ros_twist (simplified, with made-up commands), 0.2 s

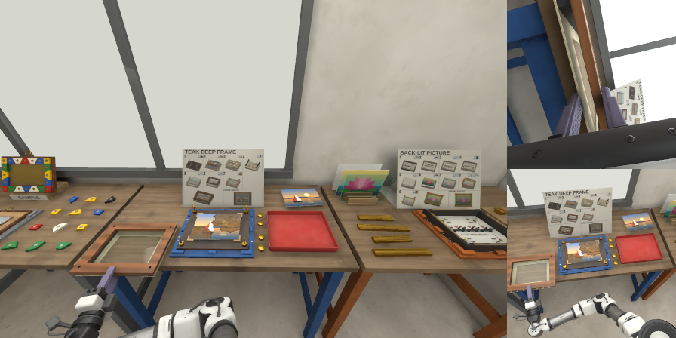R 601 490 3, 98 17 0, 0 0 100, 29. Base. Camera 260 1 629, 86 1 -51, 1 -100 0

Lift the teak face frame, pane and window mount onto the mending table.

twist: {linear: {x: 0.000, y: 0.000, z: 0.002}, angular: {x: -0.01, y: 0.01, z: 0.00}}
gripper: {position: 0.040}
cmd_vel: {linear: {x: 0.000, y: 0.000}, angular: {z: 0.00}}
